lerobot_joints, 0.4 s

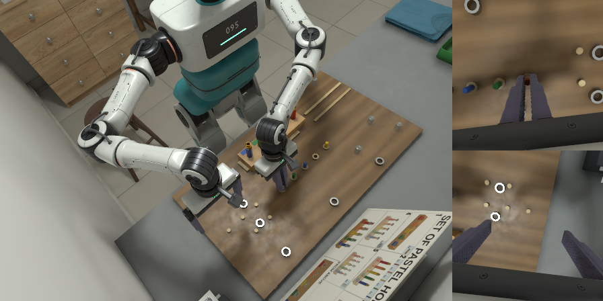R joints 91 58 -79 89 -90 102 -152, 494 -358 175, 0 0 -100, 6 -100 0, 128. L joints 86 -17 -97 52 81 -80 74, 509 -137 51, 18 1 -98, 6 -100 0, 10. Torso joints 340. Base. Camera 809 -448 970, -48 24 -84, 62 77 -14
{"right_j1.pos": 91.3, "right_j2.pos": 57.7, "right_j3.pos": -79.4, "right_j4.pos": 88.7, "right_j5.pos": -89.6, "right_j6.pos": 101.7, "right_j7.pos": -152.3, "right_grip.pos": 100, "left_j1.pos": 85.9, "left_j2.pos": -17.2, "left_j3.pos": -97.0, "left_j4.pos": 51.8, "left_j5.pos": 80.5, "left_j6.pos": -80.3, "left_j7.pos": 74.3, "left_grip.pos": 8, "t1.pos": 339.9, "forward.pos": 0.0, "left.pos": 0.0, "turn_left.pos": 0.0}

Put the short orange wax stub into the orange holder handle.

{"right_j1.pos": 91.5, "right_j2.pos": 57.6, "right_j3.pos": -79.4, "right_j4.pos": 88.7, "right_j5.pos": -89.5, "right_j6.pos": 101.8, "right_j7.pos": -152.3, "right_grip.pos": 100, "left_j1.pos": 91.5, "left_j2.pos": -10.4, "left_j3.pos": -94.2, "left_j4.pos": 64.5, "left_j5.pos": 84.5, "left_j6.pos": -84.8, "left_j7.pos": 79.0, "left_grip.pos": 6, "t1.pos": 338.9, "forward.pos": 0.0, "left.pos": 0.0, "turn_left.pos": 0.0}
